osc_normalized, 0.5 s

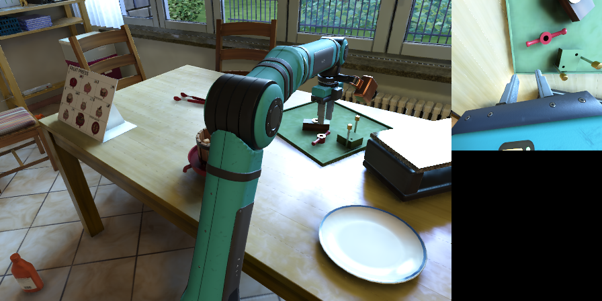R 767 314 927, -1 -4 -100, 99 11 -2, 34. Camera -28 -317 1431, 44 72 -54, 83 -56 -6

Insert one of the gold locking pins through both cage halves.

[0.460, -0.177, -0.075, 0.050, -0.007, 0.085, 0.38]
